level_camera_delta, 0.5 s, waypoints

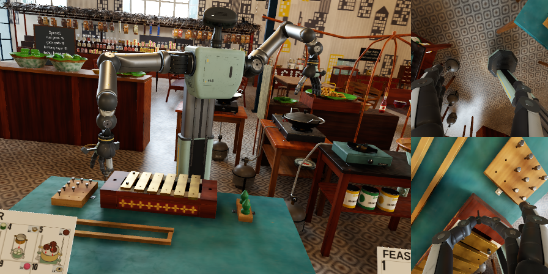R -379 559 1123, -7 100 6, -67 -9 74, 6, tips 0 -14 143, 23 79 145, 0 10 145, -23 83 143. L 591 212 1628, 0 100 0, -91 0 -42, 126, tips 0 76 145, 23 -74 147, 0 -74 147, -23 -74 147. Base. Camera 1517, 3 31 95, 100 -9 0

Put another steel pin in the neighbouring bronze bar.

R622483507501496500494t500526485i500499500m500462474r500498501 L500500500 B500500500
